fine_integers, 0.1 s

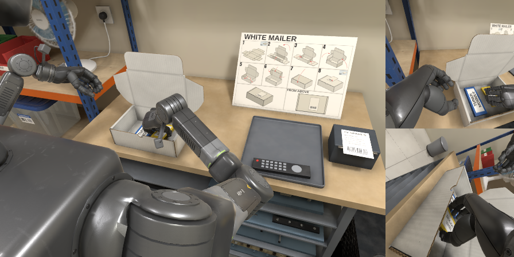R 517 72 895, 50 -1 -87, 1 100 0, 46, tips 16 16 124, 22 79 125, 4 76 125, -12 72 122, -27 88 110. L 510 303 1043, 4 -67 -74, -100 -6 0, 31, tips 15 -24 124, 21 -70 126, 4 -70 125, -13 -70 121, -28 -73 109. Base. Camera -103 -316 1470, 72 31 -62, 34 -94 -7
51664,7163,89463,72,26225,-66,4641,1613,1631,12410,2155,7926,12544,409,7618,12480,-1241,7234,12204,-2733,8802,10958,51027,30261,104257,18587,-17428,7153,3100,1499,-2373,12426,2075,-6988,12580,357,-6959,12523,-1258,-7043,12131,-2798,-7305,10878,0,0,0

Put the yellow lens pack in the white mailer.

51674,7096,87603,79,26198,-37,3157,1748,3473,12061,2064,6410,12309,411,7201,12393,-1245,7229,12207,-2748,8918,10954,51021,30312,104253,18584,-17423,7162,3059,1507,-2373,12406,2062,-6950,12521,353,-6991,12498,-1260,-7036,12135,-2800,-7288,10878,3,11,0
